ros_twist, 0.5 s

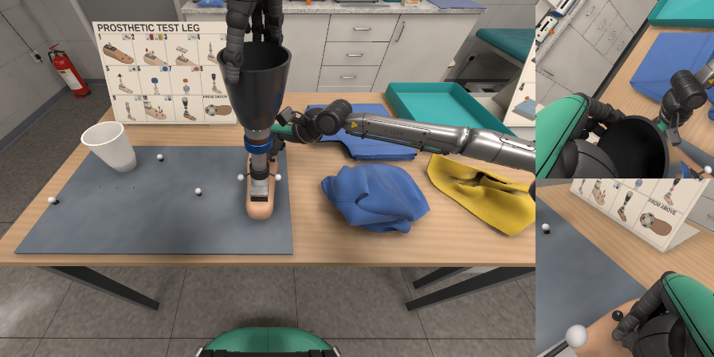R 544 17 858, -21 42 -88, 87 49 2, 0, tips 9 51 120, 17 48 125, 6 44 74, -10 40 66, -22 39 59. L 450 16 1149, 0 1 -100, -89 46 0, 96, tips 15 10 124, 21 -101 126, 4 -100 125, -12 -97 121, -28 -97 106. Base. Head 0 42. Camera 146 0 1266, 64 0 -77, 0 -100 0

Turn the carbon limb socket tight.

right_twist: {linear: {x: 0.000, y: 0.000, z: 0.000}, angular: {x: 0.00, y: 0.00, z: 0.00}}
right_gripper: {position: 0.000}
right_thumb: {thumb_x: 0.000, thumb_y: 0.000, thumb_z: 0.000}
right_index: {index_x: 0.000, index_y: 0.000, index_z: 0.000}
right_middle: {middle_x: 0.000, middle_y: 0.000, middle_z: 0.000}
right_ring: {ring_x: 0.000, ring_y: 0.000, ring_z: 0.000}
right_little: {little_x: 0.000, little_y: 0.000, little_z: 0.000}
left_twist: {linear: {x: -0.002, y: 0.005, z: 0.000}, angular: {x: -0.01, y: 0.00, z: -2.03}}
left_gripper: {position: 0.080}
left_thumb: {thumb_x: -0.002, thumb_y: 0.000, thumb_z: -0.001}
left_index: {index_x: 0.000, index_y: 0.000, index_z: 0.000}
left_middle: {middle_x: 0.000, middle_y: 0.000, middle_z: 0.000}
left_ring: {ring_x: 0.000, ring_y: 0.000, ring_z: 0.000}
left_little: {little_x: 0.000, little_y: 0.000, little_z: 0.000}
cmd_vel: {linear: {x: 0.000, y: 0.000}, angular: {z: 0.000}}
head: {pan: 0.00, tilt: 0.00}
